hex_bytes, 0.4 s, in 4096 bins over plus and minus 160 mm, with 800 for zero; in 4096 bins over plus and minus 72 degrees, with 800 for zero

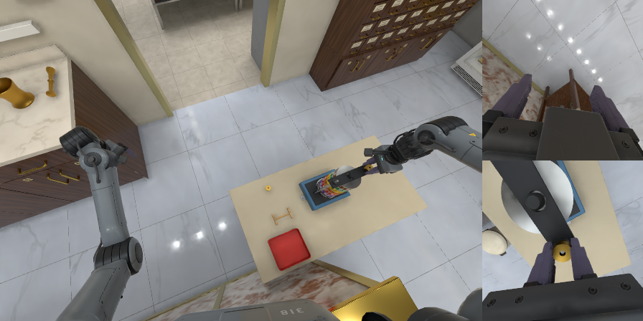R 523 707 241, -1 100 0, -5 0 100, 27. L -466 681 244, 0 100 0, 49 0 87, 94. Base. Camera 1013, 0 93 36, 100 0 0

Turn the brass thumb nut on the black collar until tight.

8007FF8007F9801A6EFFF800800800800800800000800800800
